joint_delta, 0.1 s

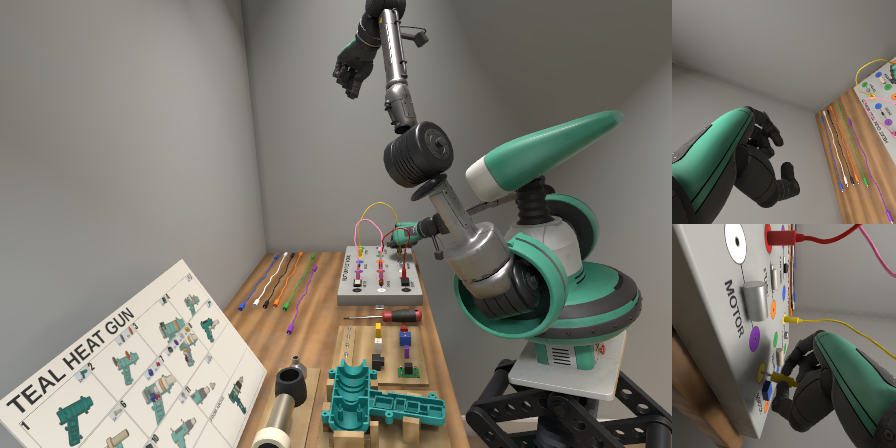R joints 128 66 -121 131 27 -62 29, 562 -234 63, 57 -54 -62, 74 67 8, 1, tips 17 34 106, 19 56 108, 7 44 65, -10 42 58, -21 41 53. L joints 161 18 -81 44 102 -100 -14, 479 133 561, 34 20 -92, -72 68 -12, 13, tips 17 -27 107, 17 -66 107, 6 -44 75, -10 -40 66, -21 -39 59. Torso joints 175. Base. Camera -126 933 536, 62 -74 -27, -78 -63 -5

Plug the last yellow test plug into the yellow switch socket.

R504503508500539509498499t501505498i501495498m500500500r500500500l500500500 L500500500500500500500499t500500500i500500500m499500500r500500500l500500500 B500500500
